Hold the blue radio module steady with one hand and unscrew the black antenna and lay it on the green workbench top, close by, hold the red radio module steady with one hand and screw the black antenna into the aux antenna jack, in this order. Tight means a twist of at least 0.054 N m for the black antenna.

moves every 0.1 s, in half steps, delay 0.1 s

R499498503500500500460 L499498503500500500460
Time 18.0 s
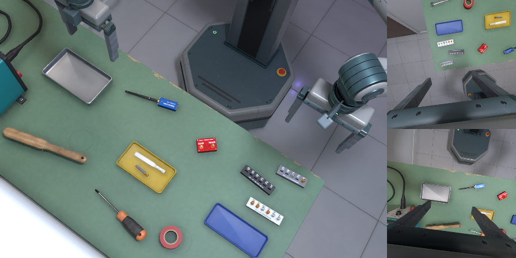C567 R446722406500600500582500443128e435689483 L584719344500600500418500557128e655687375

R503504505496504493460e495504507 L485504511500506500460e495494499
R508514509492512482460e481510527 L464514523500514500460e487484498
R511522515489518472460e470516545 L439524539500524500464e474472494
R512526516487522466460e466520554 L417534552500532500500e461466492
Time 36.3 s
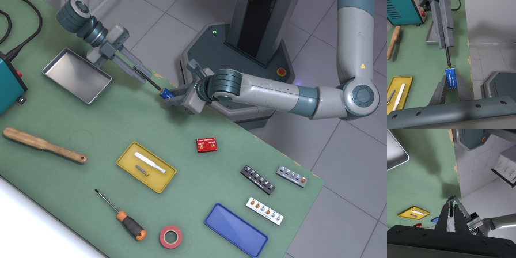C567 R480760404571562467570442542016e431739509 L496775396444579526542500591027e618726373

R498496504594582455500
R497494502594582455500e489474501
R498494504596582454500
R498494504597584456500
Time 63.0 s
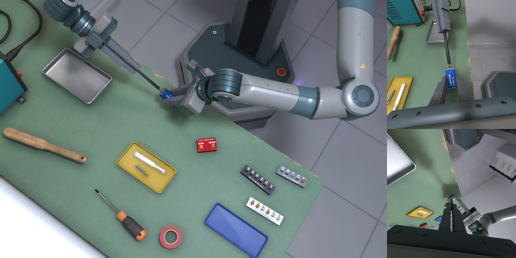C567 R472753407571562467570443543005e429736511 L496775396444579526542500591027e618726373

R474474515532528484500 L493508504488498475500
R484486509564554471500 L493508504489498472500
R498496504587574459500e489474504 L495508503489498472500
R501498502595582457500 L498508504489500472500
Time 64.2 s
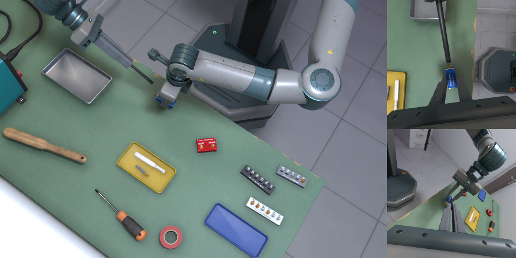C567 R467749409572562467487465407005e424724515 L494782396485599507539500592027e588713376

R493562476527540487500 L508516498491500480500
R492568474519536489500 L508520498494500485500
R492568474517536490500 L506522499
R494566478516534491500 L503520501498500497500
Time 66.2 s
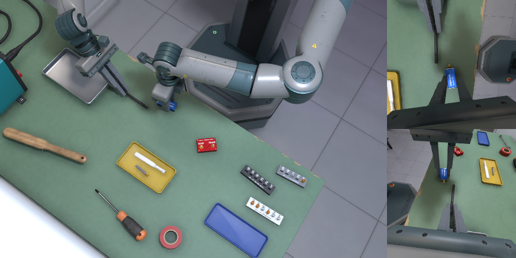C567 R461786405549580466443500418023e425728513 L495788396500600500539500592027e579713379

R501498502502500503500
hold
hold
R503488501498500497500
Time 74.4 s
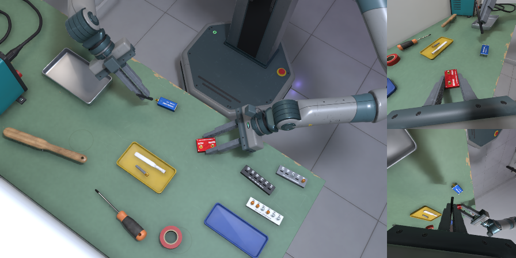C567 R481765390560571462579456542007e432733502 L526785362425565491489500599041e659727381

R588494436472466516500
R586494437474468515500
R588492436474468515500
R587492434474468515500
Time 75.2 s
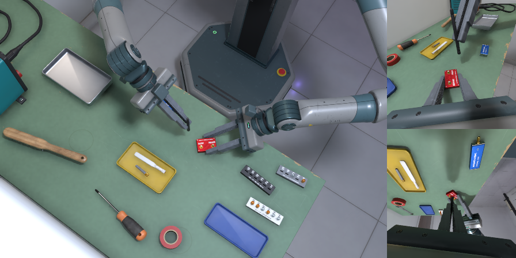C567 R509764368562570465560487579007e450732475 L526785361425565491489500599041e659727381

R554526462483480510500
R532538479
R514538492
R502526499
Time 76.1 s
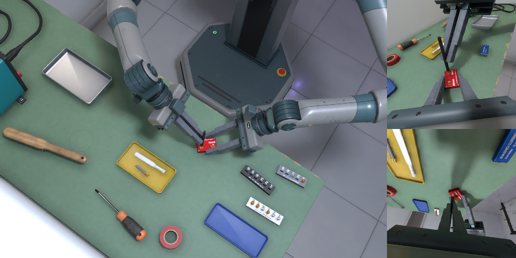C567 R520771360563570465549500587007e460735467 L526785361425565491489500599041e659727381

hold
hold
R498498504
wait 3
R501500502
R501502502
R501504502
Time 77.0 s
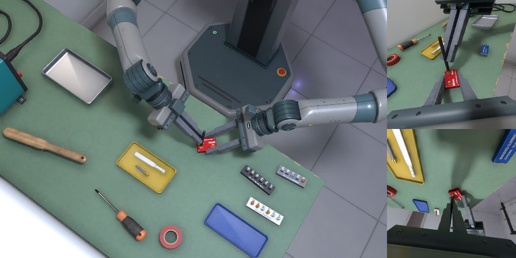C567 R520771360563570465549500587007e460735467 L526785361425565491489500599041e659727381

R501504502
R501506502
R501506502500502500500
R500504504500516500500
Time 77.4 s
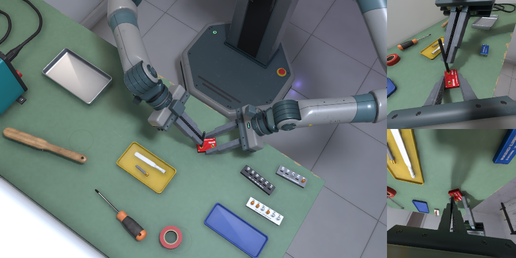C567 R520773360563570465549500587007e461735467 L526785361425565491489500599041e659727381

R500502504498530501500
R500502504498542501500
R500502504500544500500
R500502504502544499500e481508523
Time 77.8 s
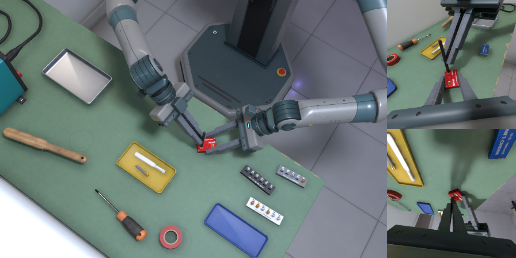C567 R520773360556570456561501579007e457738471 L526785361425565491489500599041e659727381

R500500504502542499500
R500496504502530499500
R500492504
hold
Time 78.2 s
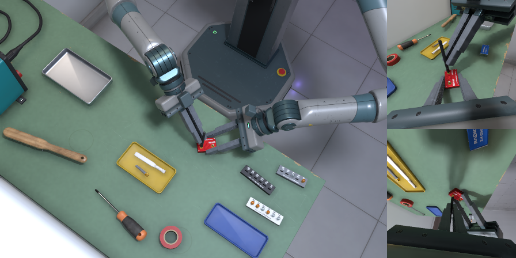C567 R521773360544570443579501562007e454739474 L526785361425565491489500599041e659727381

L499498503
R502492503499500498500
hold
hold
hold
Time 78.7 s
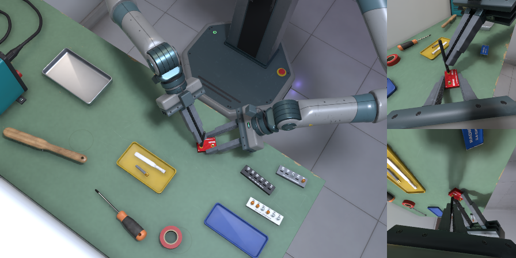C567 R521772360543570443580500560007e454739474 L526785362424565492489500599041e660727381

R499496503
R499500503499500498519
hold
hold
hold
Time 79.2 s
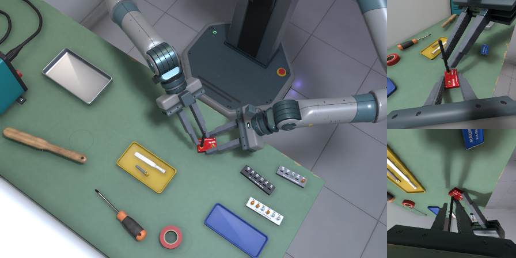C567 R521773360543569443580500560026e454739474 L526785362425565491489500599041e659727381

R499498503501500502500
R501492502512500509500
R503486501523500519500
R504480500532500523500
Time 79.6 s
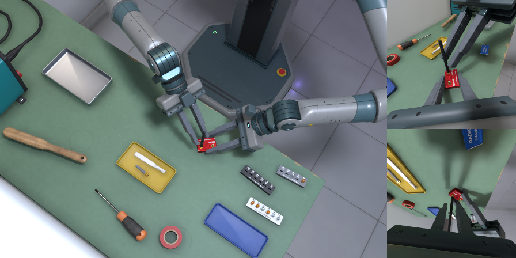C567 R521772360541573445580500560026e455738474 L526785362425565491489500599041e659727381

R502478499534500527500
R500478500536500528500
R501476502536500528500
R501474502536500528500
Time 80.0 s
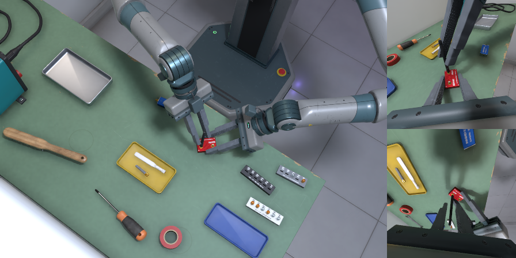C567 R521769360529588462580500560026e461725462 L526785362425565491489500599041e659727381

R501474502535500529500
R499472503535500529500
R499472503535500529500
R499470503534502527500
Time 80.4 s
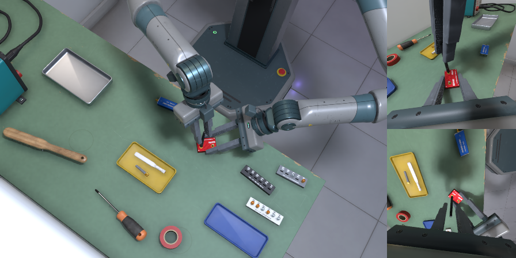C567 R521765359514597482580500561026e475711450 L526785362425565491489500599041e659727381

R502472503531494526492
R500478504521454520500
R500488504510410513500
R498496504503378505500e528486493
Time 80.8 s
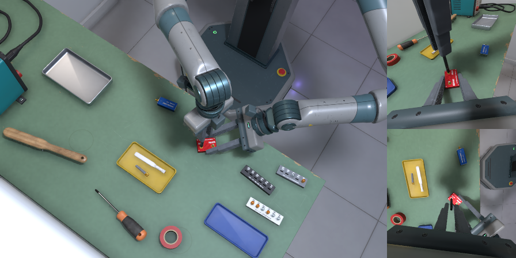C567 R522761359501600500570500571018e494701442 L526785361425565491489500599041e659727381

R498498504498368501500 Le497502499
R499498503498364501500
R500496504500364500500
R500500504500364500500
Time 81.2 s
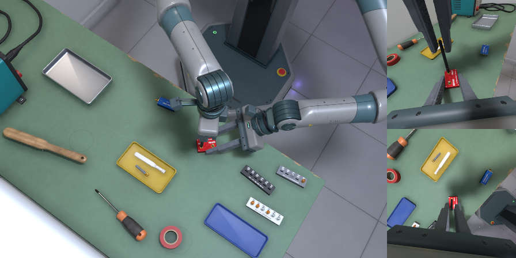C567 R521761359500600500509500600018e496698441 L526785361425565491489500599041e659727381

R500498504500364500500
R499498503499362498500
R500498504500362500500
R499498503500364500500
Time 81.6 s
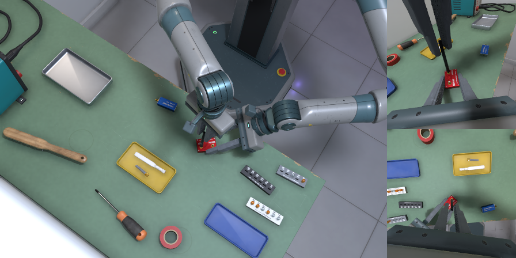C567 R521761359500600500425500566018e496698441 L526785362425565491489500599041e659727381

R500498504500372500500e508494498 Le497500499
R500498504500410500500
R498496504500452500500
hold
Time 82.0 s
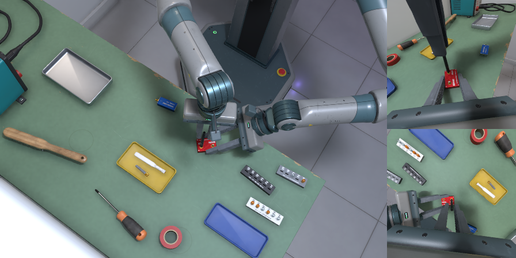C567 R521761359499600500400499504018e496697441 L526785362425565491489500599041e659727381

R499498503
hold
hold
R500498504
R501498506499500498493
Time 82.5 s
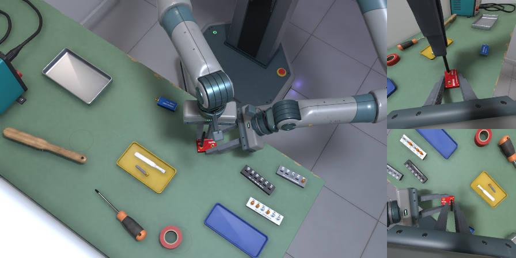C567 R521761359500600501400500501018e497697441 L526785362425565491489500599041e659727381

hold
R499498505500500500496
hold
R500498504500500500497
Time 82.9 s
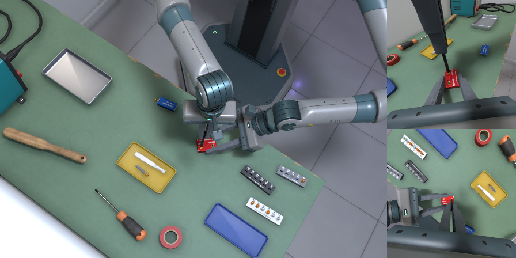C567 R521761359500600500400500501006e496697441 L526785362425565491489500599041e659727381

hold
R500498504500508500500
R500498504500546500504
R500498504500588500500
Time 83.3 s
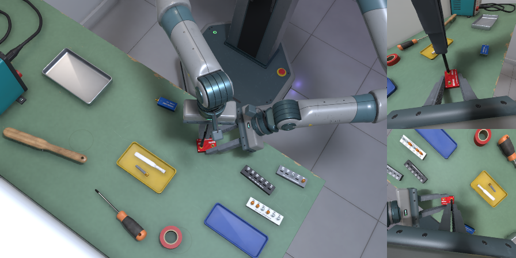C567 R521761359500600500400500504006e496697441 L526785362425565491489500599041e659727381

R500498504498618501500
R500498504498628501500e506500499
R500498504500632500500
R500498504499632498500
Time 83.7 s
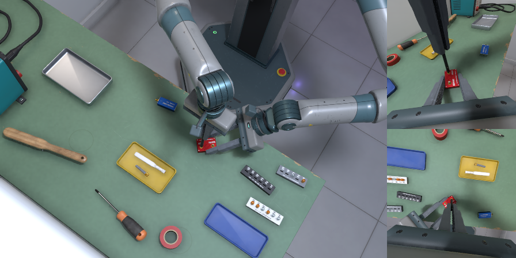C567 R521761359499600500425500566006e496698441 L526785362425565491489500599041e659727381

R500498504500634500500
R500498504500632500500
R500498504500634500500
R500498504500632500500e509498500
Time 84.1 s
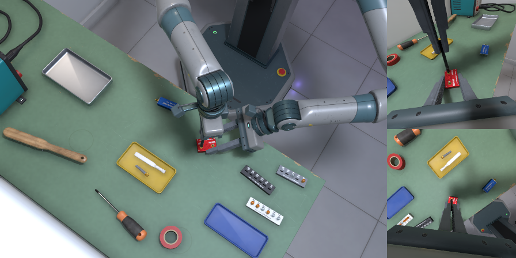C567 R521761359500600500496500600006e496699441 L526785362425565492489500599041e659727381

R500498504500632500500
R500498504499632498500
R500498504500634500500
R500498504500634500500
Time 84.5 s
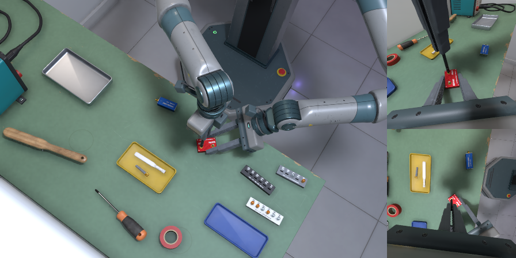C567 R521761359500600500569500572006e496699441 L526785362425565491489500599041e659727381

R500498504500632500500
R500498504499632498500e509502495
R500498504499632498500
R500498504499634498500
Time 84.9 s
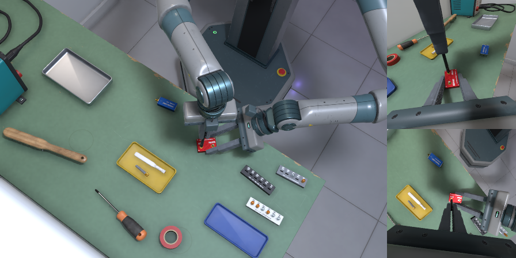C567 R521761359499600500599501510006e496700441 L526785362425565492489500599041e659727381

R500498504500634500500
R500498504500632500500
R500498504500632500500e511500499
R500498504499632498500
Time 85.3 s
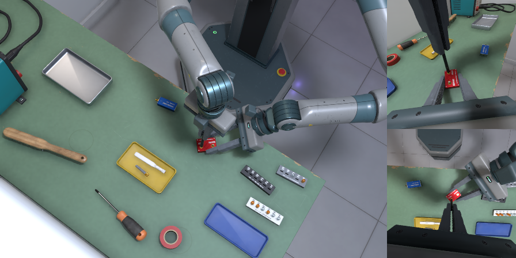C567 R521761359499600500570501428006e496701441 L526785362425565492489500599041e659727381

R500498504499634498500
R500498504499634498500
R500498504500632500500
R500498504500632500500
